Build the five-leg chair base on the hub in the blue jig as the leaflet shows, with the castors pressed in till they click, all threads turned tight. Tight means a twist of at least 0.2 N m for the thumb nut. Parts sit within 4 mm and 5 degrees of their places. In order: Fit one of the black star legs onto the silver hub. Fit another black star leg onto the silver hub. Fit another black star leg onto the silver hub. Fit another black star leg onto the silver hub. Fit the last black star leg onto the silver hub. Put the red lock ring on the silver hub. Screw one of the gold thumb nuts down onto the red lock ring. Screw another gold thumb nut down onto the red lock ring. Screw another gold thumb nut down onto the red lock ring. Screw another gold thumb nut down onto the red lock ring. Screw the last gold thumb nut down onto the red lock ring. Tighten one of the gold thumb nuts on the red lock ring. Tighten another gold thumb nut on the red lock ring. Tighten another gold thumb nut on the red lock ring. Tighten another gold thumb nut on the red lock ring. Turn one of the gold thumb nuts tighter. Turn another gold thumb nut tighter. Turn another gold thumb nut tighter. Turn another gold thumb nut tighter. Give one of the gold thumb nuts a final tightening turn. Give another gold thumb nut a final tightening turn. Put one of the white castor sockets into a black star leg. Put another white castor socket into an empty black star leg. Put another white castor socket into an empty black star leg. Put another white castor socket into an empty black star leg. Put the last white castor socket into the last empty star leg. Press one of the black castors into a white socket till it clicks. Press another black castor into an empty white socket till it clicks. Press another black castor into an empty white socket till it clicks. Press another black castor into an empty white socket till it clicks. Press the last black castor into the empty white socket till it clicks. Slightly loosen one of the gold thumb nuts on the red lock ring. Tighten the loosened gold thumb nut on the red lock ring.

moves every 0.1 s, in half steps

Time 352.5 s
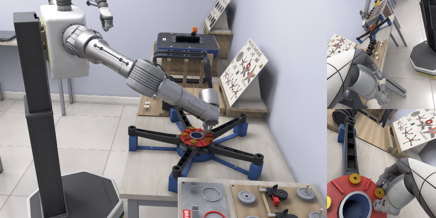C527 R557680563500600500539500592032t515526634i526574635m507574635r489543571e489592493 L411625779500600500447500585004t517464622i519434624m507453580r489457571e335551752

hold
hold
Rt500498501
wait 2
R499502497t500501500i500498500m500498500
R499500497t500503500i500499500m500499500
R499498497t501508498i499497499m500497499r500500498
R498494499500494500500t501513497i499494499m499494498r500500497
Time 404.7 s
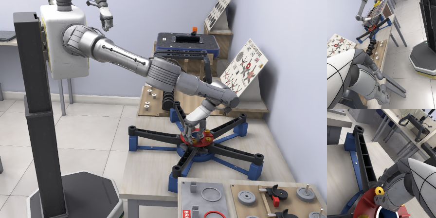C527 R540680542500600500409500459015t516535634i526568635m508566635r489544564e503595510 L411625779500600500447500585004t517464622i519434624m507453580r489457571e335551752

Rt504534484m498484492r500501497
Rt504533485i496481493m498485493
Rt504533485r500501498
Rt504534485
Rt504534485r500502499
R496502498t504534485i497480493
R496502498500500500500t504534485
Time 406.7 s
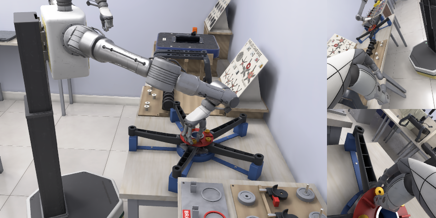C527 R540680542500600499409500459015t516535634i525567635m506565635r489547560e503594509 L411625779500600500447500585004t517464622i519434624m507453580r489457571e335551752

Rt503533486
Rt503533486i497482493
Rt503533485
Rt502533485m499488494
Rt502533485
R493502501t503534485
Rt503536484i497481493m500487494
Rt503537483
Rt503537483
R493502501t503537484
Rt503536484
Rt502536484
R492502502t502535484i497482493m499488494
R490502501t502535485
Rt502535485m499488495
Rt502535485m499489495
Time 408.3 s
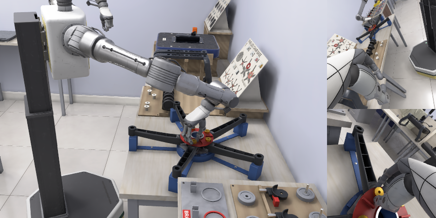C527 R540680542501600499409500459015t516534634i527566635m507564634r489547560e503594509 L411625779500600500447500585004t517464622i519434624m507453580r489457571e335551752

Rt502535485
Rt502535485
Rt502534485
Rt502534485i497483493
R489502503t502534485
Rt502534485
Rt502535485
Rt502535485
Rt502535485
Rt501527490i497487496m500492497
Rt500509498i499496499m500497499
Rt500499500i500501500m500501500
hold
Ri500501500
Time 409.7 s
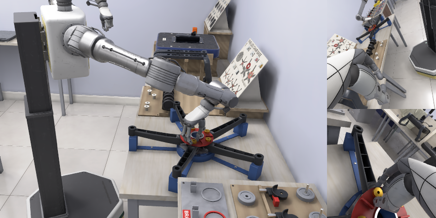C527 R539680542501600500409500459019t515531634i527567635m507564634r489547560e503594509 L411625779500600500447500585004t517464622i519434624m507453580r489457571e335551752

Rt500501500i500501500m500502500
Rt500499499i500503500m500504500
R496502498t500497499i500505500m500506500r500499503
Ri499504500m500505501r500497506
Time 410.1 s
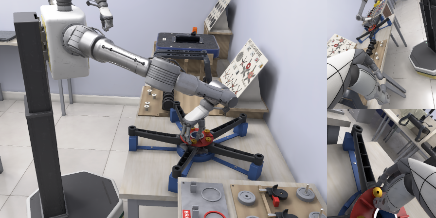C527 R539680542500600500409500459023t515530634i527570635m507568634r489547561e503594509 L411625779500600500447500585004t517464622i519434624m507453580r489457571e335551752

Rt500498500r500497507
Rt500498501m500502501r500498507
Rm500501501r500499506
Rt500505500i499497500m500498500r500500503
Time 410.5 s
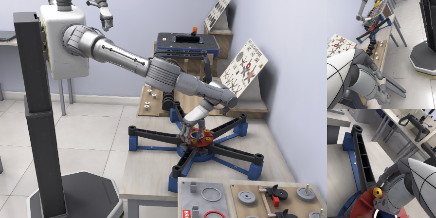C527 R539680542500600500409500459027t515529634i526572635m507571635r489543570e503594509 L411625779500600500447500585004t517464622i519434624m507453580r489457571e335551752

Rt501511498i499495499m500495498r500501498
Rt501512497i499495499r500500497
Rt500499501i500503501m500503501r500500501
R503500495t499497501i501504501
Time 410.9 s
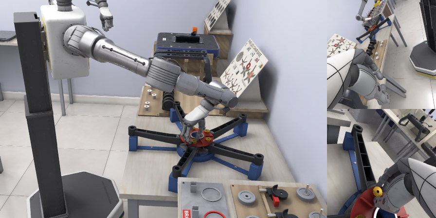C527 R539680542500600500409500459020t516532633i525569635m507567634r489544568e503594509 L411625779500600500447500585004t517464622i519434624m507453580r489457571e335551752

R508500490t499496501i501504501r500500503
R507502492
Rt499497501
hold
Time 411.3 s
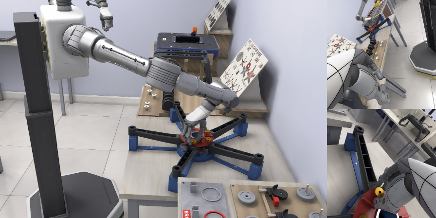C527 R540680541500600500409500459026t515530634i526572636m507572636r489544571e503595509 L411625779500600500447500585004t517464622i519434624m507453580r489457571e335551752

hold
R501502498t500501500i500497500m500498500
R502500496t501505500i500494500m500494500
Rt501506500i500494500
R499502497m500494500
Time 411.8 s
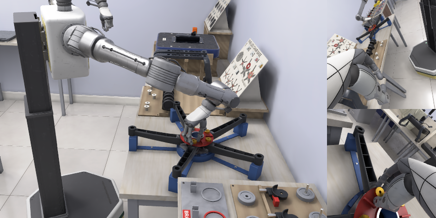C527 R541680541500600500409500459020t516533635i526569636m507569636r489544571e503595509 L411625779500600500447500585004t517464622i519434624m507453580r489457571e335551752

Rt500502499m500498499
Rt501511496i499493497m500494497r500500498
Rt502520493i498489496m499491495r500500497
R499502497500502500500t503526491i497487496m499488495r500500497
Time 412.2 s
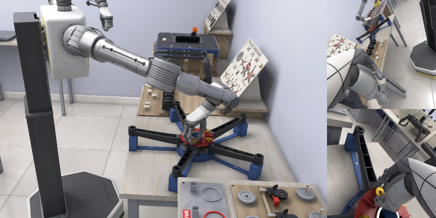C527 R541680541500600500409500459017t516534634i526568635m507567635r489544570e503595509 L411625779500600500447500585004t517464622i519434624m507453580r489457571e335551752

R499500497500514500500t502524491i497487496r500500497
R499500497500528500500t502524492r500500497
R499502497500534500500t502524491r500500497
R499502497500536500500t502524492r500500497
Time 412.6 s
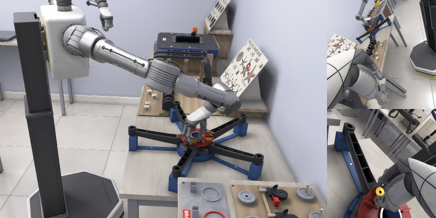C527 R541680541500600499403500477017t516534634i526567636m506568635r489544566e503596509 L411625779500600500447500585004t517464622i519434624m507453580r489457571e335551752

R499502497501536498500t502524491i498488496r500501497
R498502499501536498500t502524491r500501497
R497500501500536500500t502524491m500487494r500501497
R499500502502536501500t502523492i498491497
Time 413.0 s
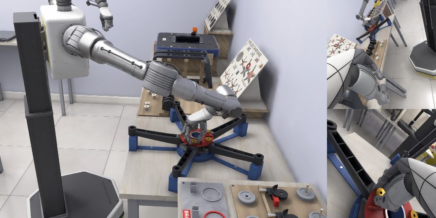C527 R541680540500600499400500503015t516535634i526564635m507569635r489545562e501597506 L411625779500600500447500585004t517464622i519434624m507453580r489457571e335551752

R499500502503536499500t502523491m499486494r500501498
R499500502501536498500t501523491
R498500504500538500500t501523492r499502499
R500500504500536500500t501523492i499493498m499484494
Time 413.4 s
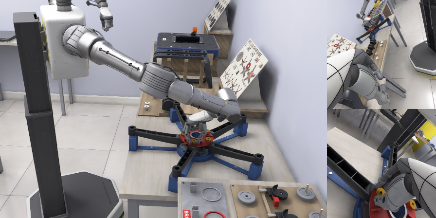C527 R540680540499600499404499529016t516535634i526564635m506569635r489546560e498598503 L411625779500600500447500585004t517464622i519434624m507453580r489457571e335551752

R499500502501522498500t501524491m499485494
R499500502501510498500t501524491
Rt501524491
Rt501524491m500486494
Rt502528489i497490496m500484493
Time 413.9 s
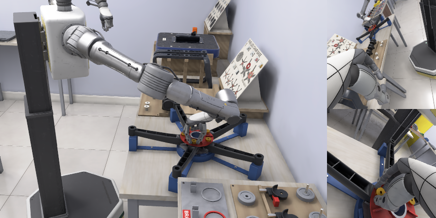C527 R541680540500600499406500535015t516535634i527564635m506568635r488547560e497598502 L411625779500600500447500585004t517464622i519434624m507453580r489457571e335551752

R498500504501514498500t503537483i496485494m500479490
R498500504501526498500t504538482
R498500504500532500500t504539482i496484494m499478490
R501500503500530500500t504539482i496485494
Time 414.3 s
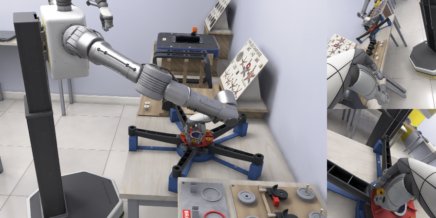C527 R540680540499600499412500548014t516535634i527562635m509569635r488547560e495598500 L411625779500600500447500585004t517464622i519434624m507453580r489457571e335551752

R502500505501520498500t504539481i496487494m497478490
Rt504538481i496488495
Rt504537482
Rt504537482m498476488
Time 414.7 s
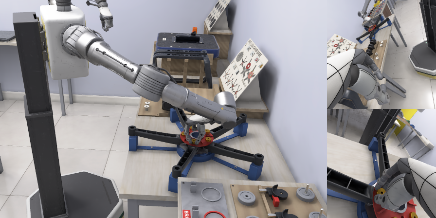C527 R540680540500600499417500555012t516537633i526561634m507569635r488547560e494598498 L411625778500600500447500585004t517464622i519434624m507453580r489457571e336551752

R502500508t502528488i497491497m499481492
Rt500510497i499497499m501494498
Rt500499500i501500500m504501501
Rt500499500i500500499m501501500
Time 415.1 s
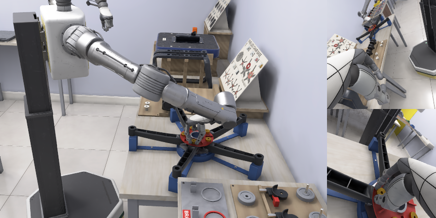C527 R540680540500600499417500555014t516536634i527562635m505569635r488547560e494598498 L411625779500600500447500585004t517464622i519434624m507453580r489457571e336551752

Ri499501499m501501500
Rt500500499m501502500
Rt500498500i499503500m501504501
Rt499494500i500507500m501507500r500499503
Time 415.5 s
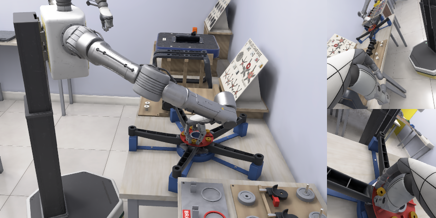C527 R540680540500600499417500555018t516534633i527565634m506571635r488547560e494598498 L411625779500600500447500585004t517464622i519434624m507453580r489457571e336551752

Rt499493501i500509501m501507501r501497507
Ri498508501m501508501r501497507
R498498504500500500500t500499501i498504501m501508502r501498507
Rt500501500i499500500m500509502r500499505
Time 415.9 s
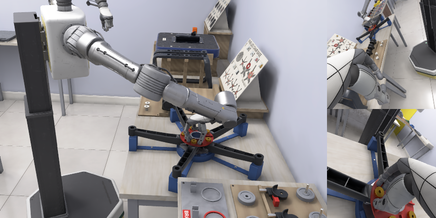C527 R541680541500600500417500555029t515528634i525574635m507572634r490543569e494598499 L411625779500600500447500585004t517464622i519434624m507453580r489457571e335551752

R497496501500496500500i500498500m500509502
R497490501500472500500m500509502
R496486503500446500500m500508502
R496490503498430499500
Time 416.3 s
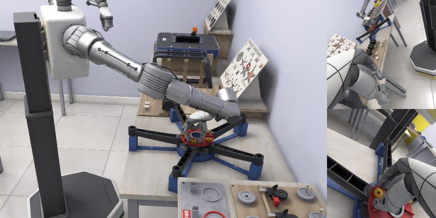C527 R541678541500600500405500532030t515529634i526572635m507579636r489543571e497597501 L411625779500600500447500585004t517464622i519434624m507453580r489457571e335551752

R498496504498420499500
R497500501498424499500m500501501
R498504499500434500500m500498500
R498508499499460502500m500494499
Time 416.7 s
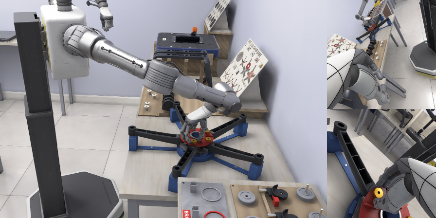C527 R540679541500600501402500481031t515529634i526572635m507580636r489543571e501596507 L411625779500600500447500585004t517464622i519434624m507453580r489457571e335551752

R498512499m500493499
R498508499498496499500m500494499
Rm500496500
R499502497500500500500t500502500i500498500m500499500
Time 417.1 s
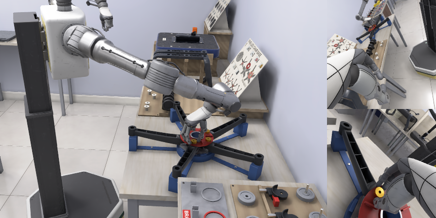C527 R540680541500600500402500478026t515530634i526572635m507573635r489543571e502596508 L411625779500600500447500585004t517464622i519434624m507453580r489457571e335551752

Rt500507499i499496499m499498499r500501498
Rt501512497i499493498m499495498r500500497
Rt501515496i499492498m499493498r500500497
R497500496t501514495m500494498r500500497
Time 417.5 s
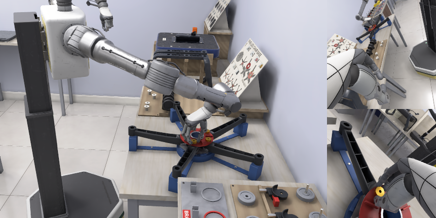C527 R541680541500600500402500479019t516534633i525569635m506569634r489543568e502597508 L411625779500600500447500585004t517464622i519434624m507453580r489457571e335551752

Rt501515496i499492498r500500497
Rt501516495i499491498m500495498r500500497
Rt501517494r500501497
Rt501519494i499490497m500493498r500501497
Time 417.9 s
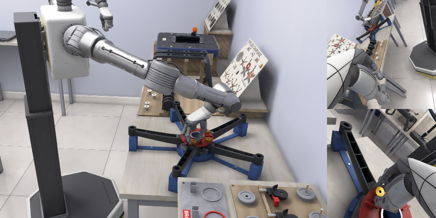C527 R541680541500600500402500479018t516534633i526568635m506569634r489544564e502597508 L411625779500600500447500585004t517464622i519434624m507453580r489457571e335551752

Rt501520493i498489497
R496500498500502500500t502521493m500493498r500501498
R497500496500514500500t502522492m500493497r500501498
R497500496500528500500t502522492
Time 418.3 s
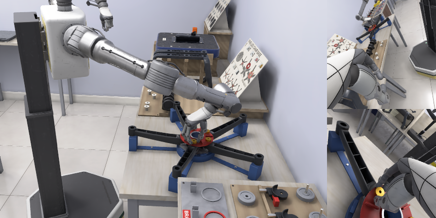C527 R541680541500600499401500486017t516534633i525567635m507568634r489545561e502597508 L411625779500600500447500585004t517464622i519434624m507453580r489457571e335551752

R496500498500534500500t502522492r500501499
R498500499501536498500t502522493
R498500499501536498500t502522493r500501499
R498500499502536501500t501521493m499492497
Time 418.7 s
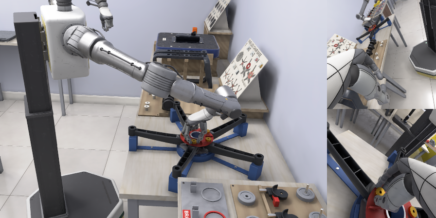C527 R541680541500600499401500511016t516535634i525566635m507569634r489546560e500598505 L411625779500600500447500585004t517464622i519434624m507453580r489457571e335551752

R498500499502536501500t501521493m499491497
R497500501501536498500t501521493
R497500501501536498500t501521493
R497500501502536501500t501521493
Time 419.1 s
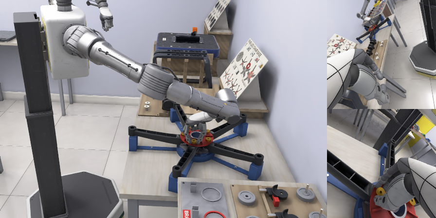C527 R541680540500600499407500536016t516535634i526566635m506569634r489547560e497598502 L411625779500600500447500585004t517464622i519434624m507453580r489457571e335551752

R497500501502538501500t501521492i498492497
R498500504501536498500t501522492m500491496
R499500506501522498500t501523492i498492497m500488495
Rt501521493
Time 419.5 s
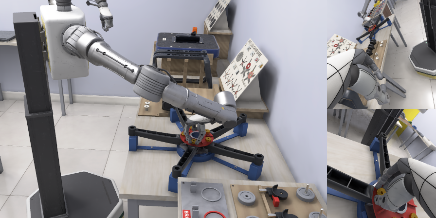C527 R540680540500600499415500553014t516536633i526564634m506570634r489547560e494598499 L411625778500600500447500585004t517464622i519434624m507453580r489457571e335551752

Rt501522492
Rt501521492
Rt501516495i499495499m500490497
Rt500506499i500498500m500497499
R501498507t500499500i500501500m500501500
R501496507
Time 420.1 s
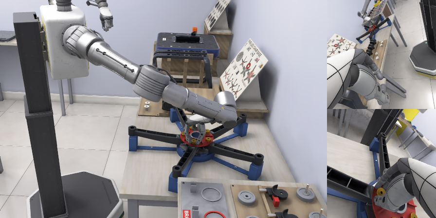C527 R540680540500600499415500553017t516534634i527564634m507570634r489547560e494598499 L411625779500600500447500585004t517464622i519434624m507453580r489457571e336551752

R501494507503498499500i499501500m500501500
R501488507503474499500t500500499i499501499
R502484505500446500500t500500499i499501499m500503500
R502486505500424500500m500502500
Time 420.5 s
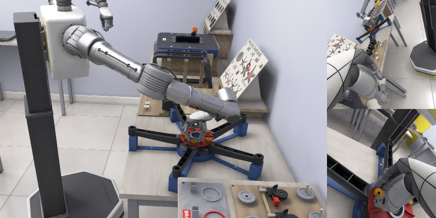C527 R541678541500600500404500529021t516533633i526568634m507572634r489547560e496598501 L411625779500600500447500585004t517464622i519434624m507453580r489457571e335551752

R500492504500410500500m499500500
R499496502498404499500m500498500e533482539
R497498501498406499500
R498500499498416499500
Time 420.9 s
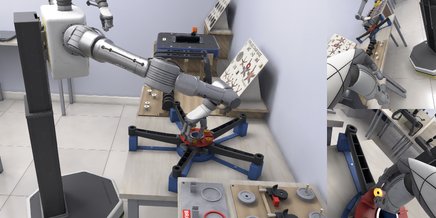C527 R540678541500600500407501463020t516533633i525568634m507571634r489547560e502594508 L411625779500600500447500585004t517464622i519434624m507453580r489457571e335551752

R498504499497432501500
R500510500499460502500
R500512500500486500500
R500510500i500499500
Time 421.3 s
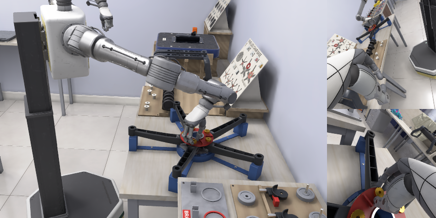C527 R540680541500600500419500441021t516532633i526569634m507571634r489547560e504594510 L411625779500600500447500585004t517464622i519434624m507453580r489457571e335551752

Rt500500501i500498500
hold
Ri500497500
Rt499497501i500502501m500500501r500497511
Ri499503501m500497501
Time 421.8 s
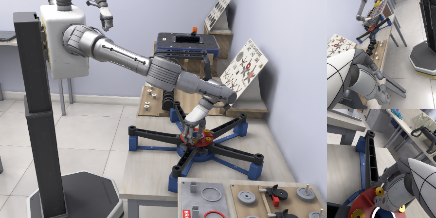C527 R540680541500600500419500441021t516533634i526570635m507571635r489544565e504594510 L411625779500600500447500585004t517464622i519434624m507453580r489457571e335551752

hold
Rm500495500
Rt500501500i500499500m500499500
Rt501515496i499492498m500493497r500500499
Rt503529489i498484495m499487494r500500497
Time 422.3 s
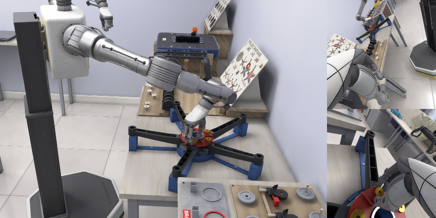C527 R540680541500600500419500441019t516533634i525570635m507568635r489544571e504594510 L411625779500600500447500585004t517464622i519434624m507453580r489457571e335551752

Rt504538483i498480493m499482491
Rt504535483r500500497
Rt504535483i497480492m500482491r500500497
Rt504535484r500500497
